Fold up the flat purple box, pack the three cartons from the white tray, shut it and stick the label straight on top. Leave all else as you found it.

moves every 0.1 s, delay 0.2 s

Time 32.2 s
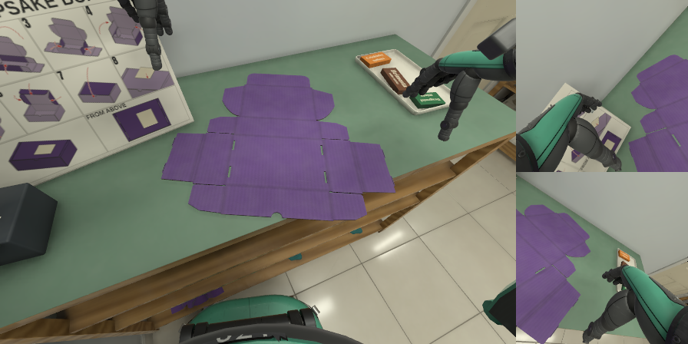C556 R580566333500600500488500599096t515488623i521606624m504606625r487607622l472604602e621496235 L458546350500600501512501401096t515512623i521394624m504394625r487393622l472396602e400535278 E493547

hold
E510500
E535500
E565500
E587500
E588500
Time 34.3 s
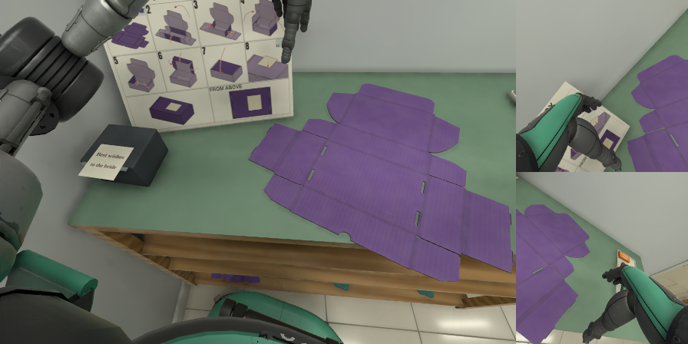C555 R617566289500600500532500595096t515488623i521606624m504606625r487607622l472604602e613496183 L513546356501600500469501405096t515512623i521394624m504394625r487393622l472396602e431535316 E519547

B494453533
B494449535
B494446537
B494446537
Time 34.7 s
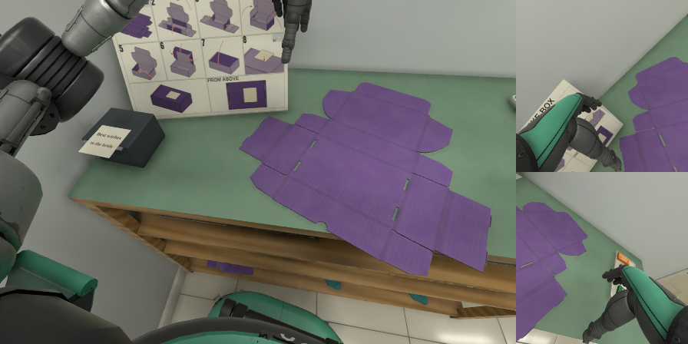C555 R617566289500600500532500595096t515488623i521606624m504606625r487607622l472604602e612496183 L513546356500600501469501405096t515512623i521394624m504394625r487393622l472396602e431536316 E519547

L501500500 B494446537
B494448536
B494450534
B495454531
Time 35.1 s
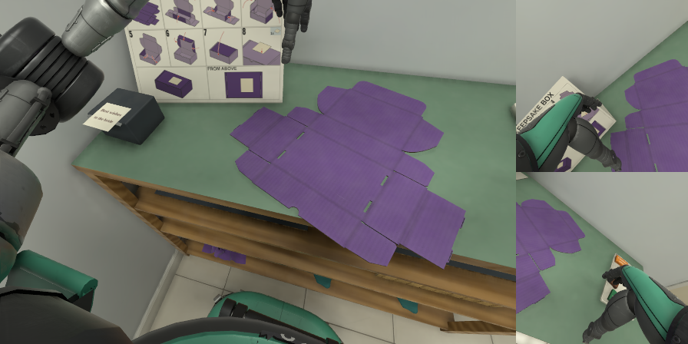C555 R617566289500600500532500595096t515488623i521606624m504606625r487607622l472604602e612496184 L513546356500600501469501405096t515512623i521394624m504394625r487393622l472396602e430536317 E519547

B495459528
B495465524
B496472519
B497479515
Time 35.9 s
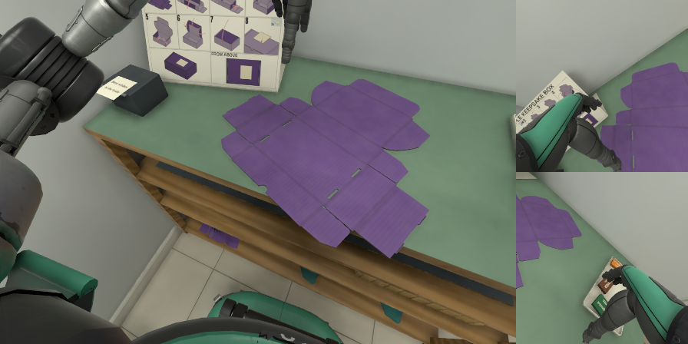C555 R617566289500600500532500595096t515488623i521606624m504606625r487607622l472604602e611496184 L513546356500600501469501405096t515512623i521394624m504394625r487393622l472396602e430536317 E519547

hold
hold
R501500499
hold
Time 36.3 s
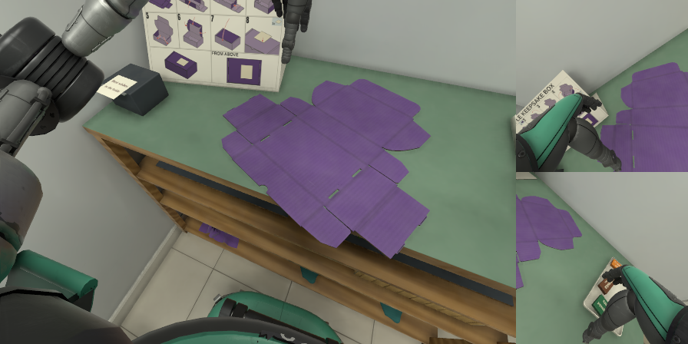C555 R617566289500600500532500595096t515488623i521606624m504606625r487607622l472604602e612496183 L513546356500600500469501405096t515512623i521394624m504394625r487393622l472396602e431536316 E519547

hold
hold
R500496500e502503498 L500496499e503503499
R500489499e506505495 L500488499e508504497
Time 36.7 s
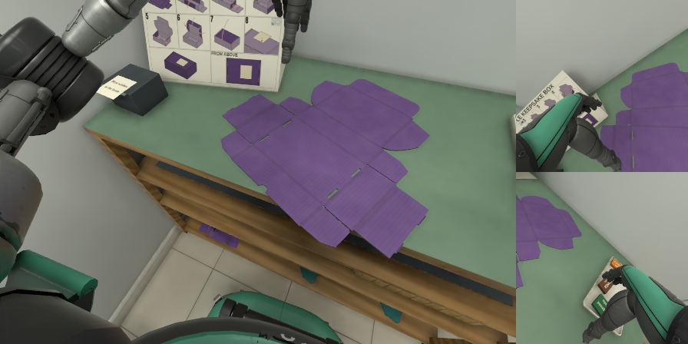C555 R617566289500600500532500595096t515488623i521606624m504606625r487607622l472604602e612496183 L513546356500600501469501405096t515512623i521394624m504394625r488393622l472396602e430536316 E519547

R500480499501500500500e508503493 L500479498501500500500e512500495
R500476498e508499494 L500475498501500500500e513496493
R500477499e508497497 L500477499e514495492
R500481501e507495500 L500482501e513496491
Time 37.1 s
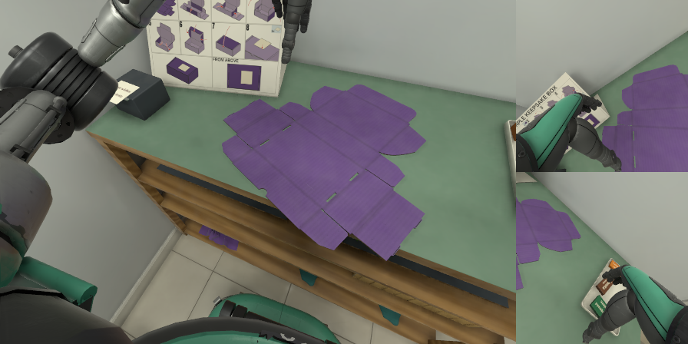C554 R617565290500600501532499595096t515488623i521606624m504606625r487607622l472604602e614501183 L514545358500600501469501405096t515512623i521394624m504394625r487393622l472396602e434540317 E519547

R500490501499500500500e506498501 L500491502e512501493
R500498501 L501499502499500500500e510507495
Le506507499
hold
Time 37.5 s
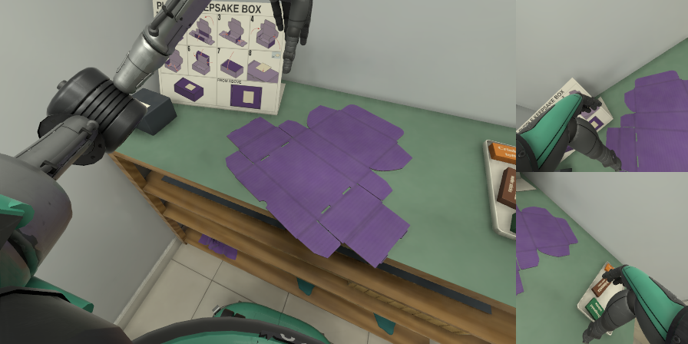C552 R618568294500600501532499595096t515488623i521606624m504606625r487607622l472604602e618510186 L515547362501600501469501405096t515512623i521394624m504394625r487393622l472396602e441549318 E519547

hold
L500498499
E495500
E476500
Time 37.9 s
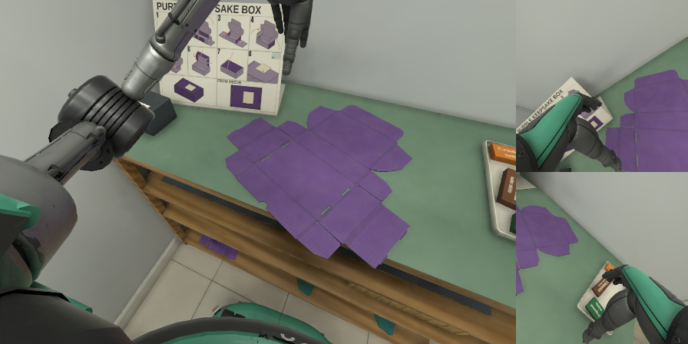C552 R618568294500600500532500595096t515488623i521606624m504606625r487607622l472604602e618510186 L515548362500600500469500405096t515512623i521394624m504394625r487393622l472396602e442551317 E519547

E452500
E437500
E443500
hold
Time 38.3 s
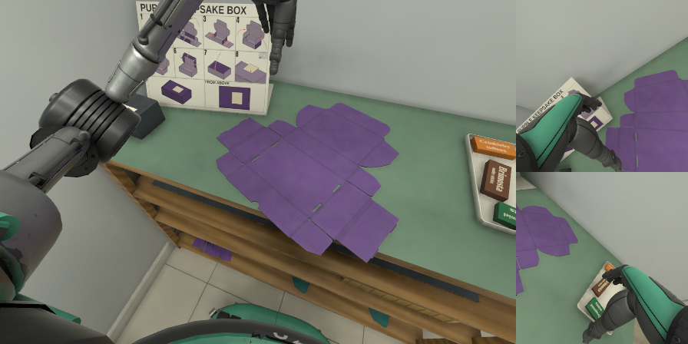C553 R613568303500600500524500597096t515488623i521606624m504606625r487607622l472604602e621510196 L505548362500600500476500403096t515512623i521394624m504394625r487393622l472396602e436551312 E514547

hold
hold
hold
hold
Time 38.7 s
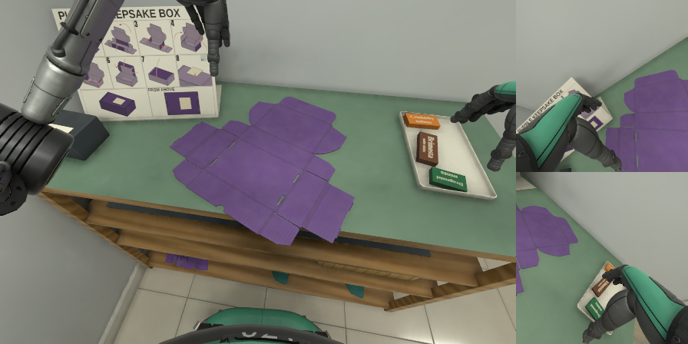C553 R597568323500600500505500600096t515488623i521606624m504606625r487607622l472604602e626510219 L479548361500600500495500400096t515512623i521394624m504394625r487393622l472396602e421551298 E503547

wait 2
R500500500
R499502501
R497505502499499500500
R494509503e505515506
R491512504499498501500e505521510
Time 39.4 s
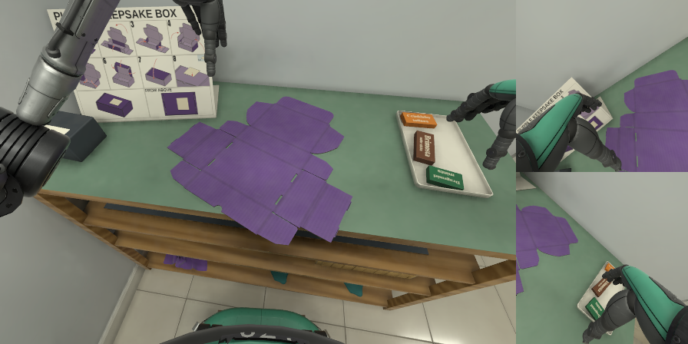C553 R596568324500600500505500600096t515488623i521606624m504606625r487607622l472604602e626511220 L479548361500600500496500400096t515512623i521394624m504394625r487393622l472396602e421550298 E503547

R487516505498497501500e505527515
R483519507498497501500e505532517
R478521508498497501500
R473522510498496500500
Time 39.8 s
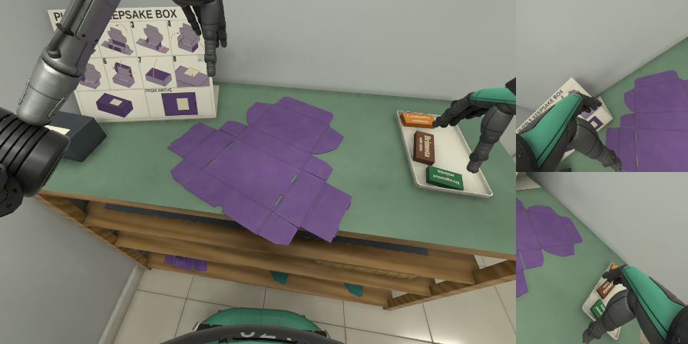C553 R592574326499600498502502600096t515488623i521606624m504606625r487607622l472604602e628519225 L479548361500600500496501400096t515512623i521394624m504394625r487393622l472396602e421551298 E503547

R469522511498496500500
R464520511499496500500
R460519511499496500500
R455516511500495500500
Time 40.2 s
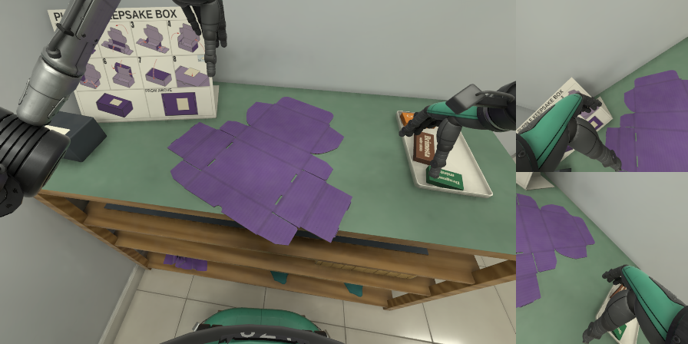C553 R581583330498600494496506600096t515488623i521606624m504606625r487607622l472604602e628537235 L479548361500600500496501400096t515512623i521394624m504394625r487393622l472396602e421551298 E503547

R452513511501495500500
R450509509501496500500
R449505508501496500500e470535532
R449501506502496499500e466533530
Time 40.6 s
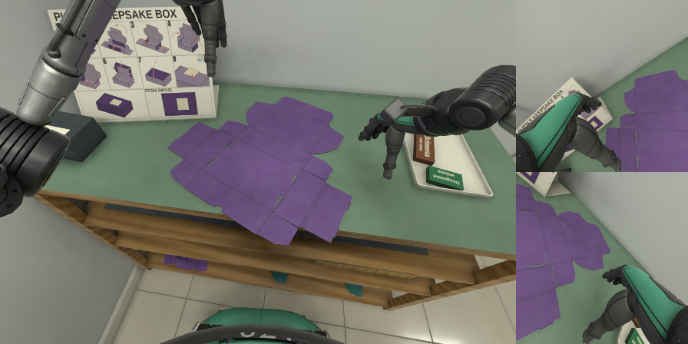C553 R562591334499600493489507599096t515488623i521606624m504606625r487607622l472604602e621555249 L479548361500600500496500400096t515512623i521394624m504394625r487393622l472396602e421551298 E503547

R450498503503497499500e466528527
R453494502503497500500e467522524
R458493500e468519521
R464492499502498500500e471514517
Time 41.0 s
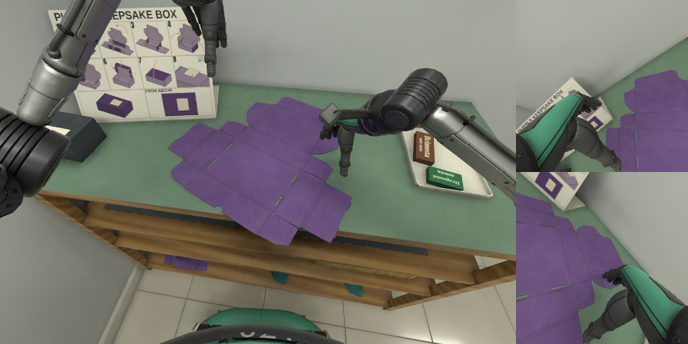C553 R540592337500600496484504599096t515488623i521606624m504606625r487607622l472604602e607568262 L479548361500600501496501400096t515512623i521394624m504394625r487393622l472396602e421551298 E503547

R469493498503498500500e475511513
R476493498e480508510
R483494498e486505507
R490496499e492503504
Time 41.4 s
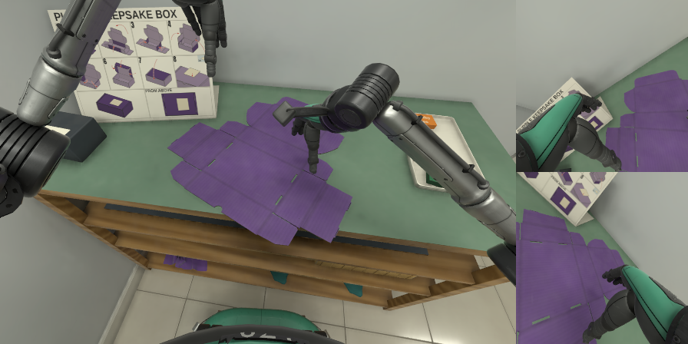C553 R524589337500600499481501598096t515488623i521606624m504606625r487607622l472604602e594575270 L479548361500600500496500400096t515512623i521394624m504394625r487393622l472396602e421551298 E503547

R496499500501500500500
hold
hold
hold
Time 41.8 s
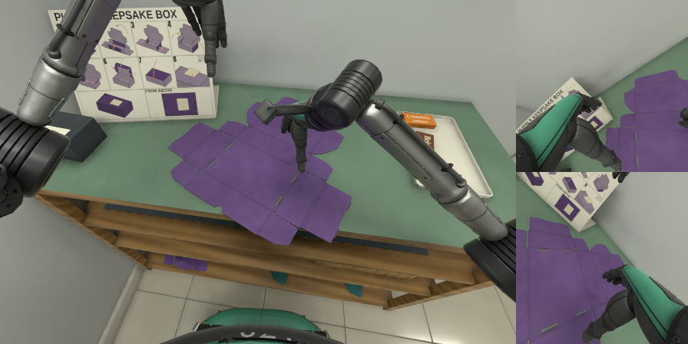C553 R519587337500600500481500598096t515488623i521606624m504606625r487607622l472604602e590576272 L479548361500600500496500400096t515512623i521394624m504394625r487393622l472396602e421551298 E503547

R500503499 L500510499500511500500
R500508499 L500522498500522500500
R499512499 L500527498500528500500
R499513498499499501500 L501527498500529500500
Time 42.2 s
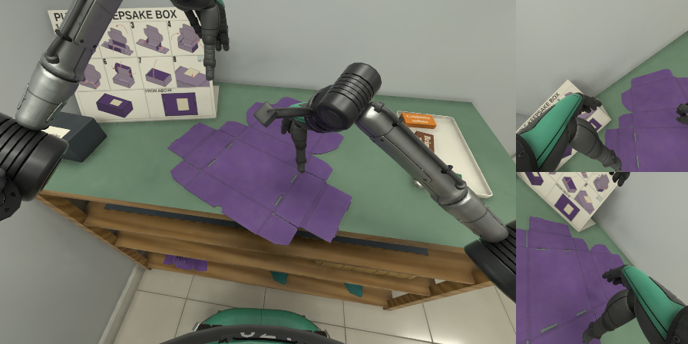C553 R519588337500600500481500598096t515488623i521606624m504606625r487607622l472604602e590576272 L479551361500600500485500401096t515512623i521394624m504394625r488393622l472396602e419552297 E503547

R500515499 L501527498500529499500
R501516499 L501527498500528499500
R500516499 L501527498500529500500
R500515499 L501528498500529500500
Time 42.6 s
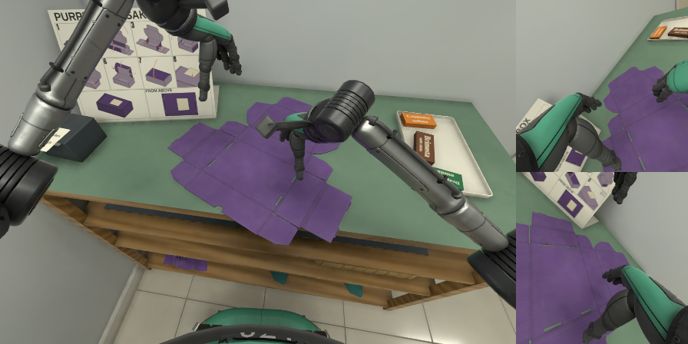C553 R519595336499600499480501598096t515488623i521606624m504606625r487607622l472604602e591578269 L479563360500600500445500416096t515512623i521394624m504394625r488393622l472396602e414559292 E503547

R500515500 L501528498501529499500
R500515500 L501527498501528499500
R500515500 L501527498500528500500
R500514500 L501527498500529500500
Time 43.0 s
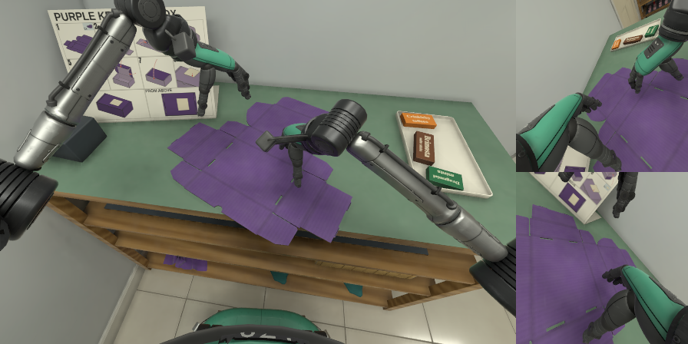C553 R519601336500600499480500598096t515488623i521606624m504606625r487607622l472604602e592580266 L480575359500600501415501447096t515512623i521394624m504394625r488393622l472396602e412563288 E503547

R500512500 L501527499500529500500
R500511499 L502528499500529500500
R500509499 L501533498500527500500
R500506500 L501537498501523500500
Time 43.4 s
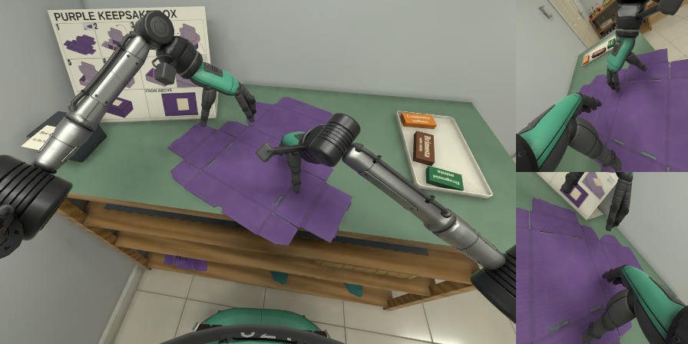C553 R519607336500600499480500598096t515488623i521606624m504606625r487607622l472604602e592582264 L480587358500600500401500487096t515512623i521394624m504394625r488393622l472396602e416565289 E503547

R500505500 L501540499501514500500
R500505500 L500538500500506500500
R500505500 L499530500
R500504500 L500520499
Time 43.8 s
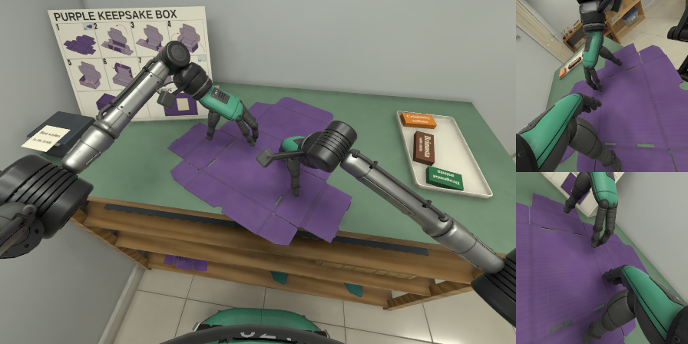C553 R519610336500600499480500598096t515488623i521606624m504606625r487607622l472604602e592582263 L481603358501600500401500515096t515512623i521394624m504394625r488393622l472396602e422566291 E503547

R500503499 L500509499
R500501499 L500503500
hold
hold
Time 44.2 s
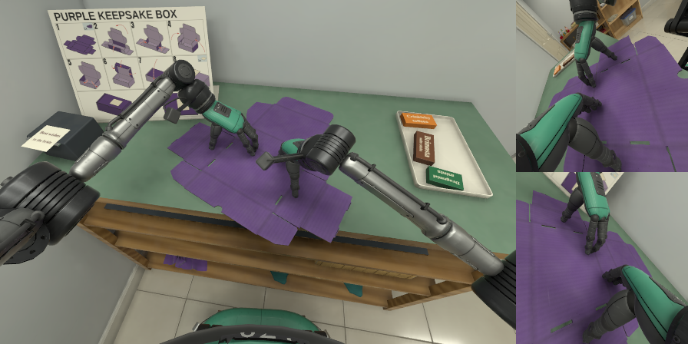C553 R519612336500600500480500598096t515488623i521606624m504607625r487607622l472604602e592583262 L481611358500600500401500515096t515512623i521394624m504394625r488393622l472396602e423569290 E503547

R500502500 L500502500
R500505500 L500504500
R500505500 L500504500
hold
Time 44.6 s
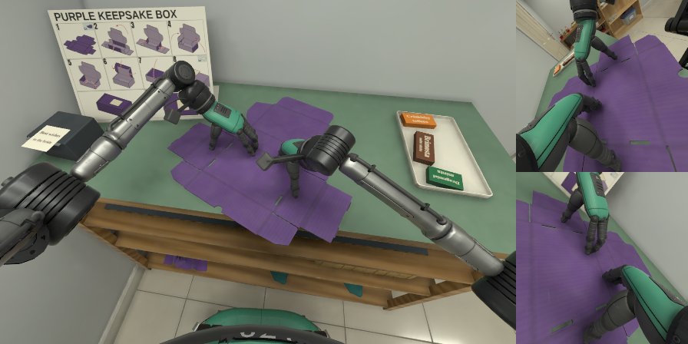C553 R519612336499600500480500598096t515488623i521606624m504606625r487607622l472604602e592583262 L481611358501600500401501515096t515512623i521394624m504394625r487393622l472396602e423569290 E503547

L500503500
L500503500500500501500
hold
hold
R500505500m501500501 L500504500
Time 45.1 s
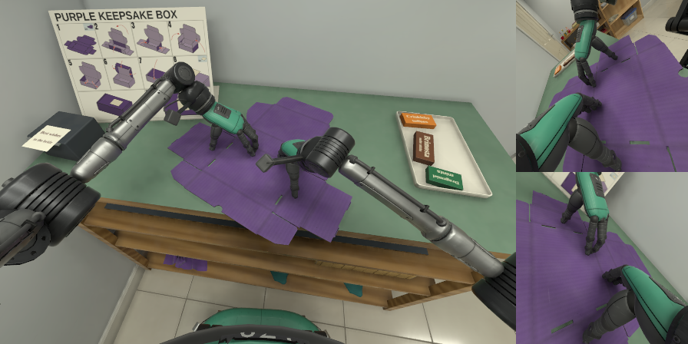C553 R519612336499600501480499598096t515488623i521606624m504606625r487607622l472604602e592583262 L481612358501600500401501515096t515512623i521394624m504394625r487393622l472396602e423570290 E503547

R501506500 L500505500
R502506502498499500500 L501505500500499501500m500499501
R505506505498497500500 L502505501499497501500
R508506509498495500500 L504505502499495502500
R512506513498493499500m500502501 L506505503499493502500
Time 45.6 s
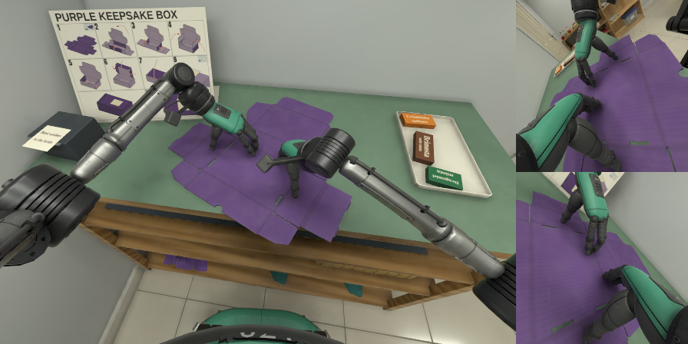C553 R519612337499600502479498598096t515487623i521606624m504606625r487607622l472604602e592583262 L481612358502600501401502514096t515513623i521394624m504395625r487393622l472396602e423570290 E503547

R515506516497492499500 L508505503500491502500m498498500
R516506516497491500500m498503501 L508505503500490502500m498497500
R516506516498491500500m497503501 L508505502499490502500
R515506517498491499500 L508505503499490501500
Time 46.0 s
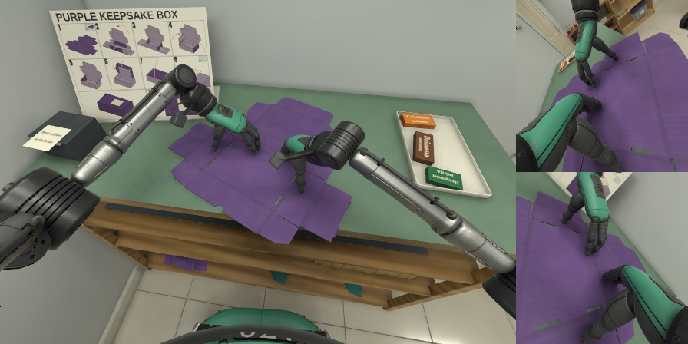C552 R522612341499600502470498595096t516487623i521606624m506605625r487607622l472604602e595581263 L483612359502600501400502505096t515513623i521394624m505394625r487393622l472396602e423571289 E503547

R514506517498491499500m497502500 L509505502500491501500m498499501
R514506516498491499500t499501500 L509505502500490502500
R515506516498491499500m497501500 L509505502499490502500t501498501
R515506517498492499500 L509505502499491502500m498499500
